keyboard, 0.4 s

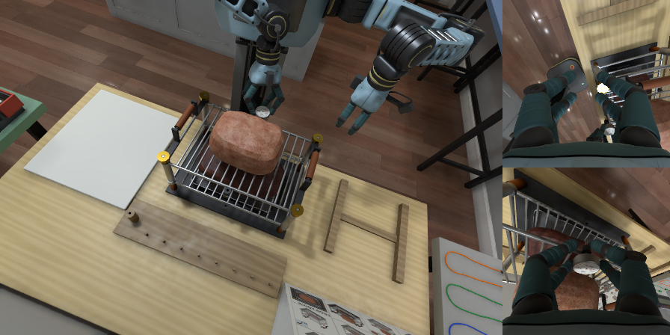R 100 539 506, 4 96 -29, 99 1 16, 15, tips 19 -18 129, 19 14 128, -19 27 131, -19 -27 131. L 322 472 421, 0 100 0, -60 0 -80, 28, tips 18 22 131, 19 -22 131, -19 -23 132, -19 22 131. Base. Camera 744, 11 87 49, 99 -13 0

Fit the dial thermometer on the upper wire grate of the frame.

R> f3 z39 thumb 0 -19 2 index 0 24 3 middle 0 23 3 ring 0 -23 3
